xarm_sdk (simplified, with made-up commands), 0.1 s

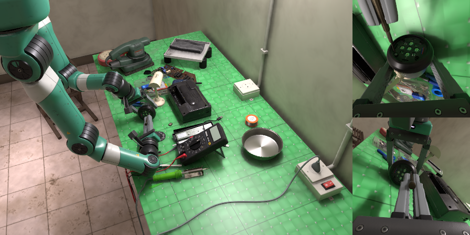R 304 -61 68, 26 96 -3, 82 -21 53, 5. L 323 33 35, 48 17 -86, -87 24 -44, 69. Base. Camera 138 -986 923, 22 70 -68, 94 -34 -5
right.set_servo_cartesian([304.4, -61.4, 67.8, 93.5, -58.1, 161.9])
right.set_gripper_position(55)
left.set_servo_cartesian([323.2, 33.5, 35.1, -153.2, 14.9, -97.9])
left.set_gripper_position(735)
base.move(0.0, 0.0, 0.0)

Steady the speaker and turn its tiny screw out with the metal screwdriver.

right.set_servo_cartesian([300.7, -61.4, 67.2, 264.9, -88.2, -16.7])
right.set_gripper_position(0)
left.set_servo_cartesian([321.3, 33.0, 31.2, -153.8, 14.9, -98.3])
left.set_gripper_position(634)
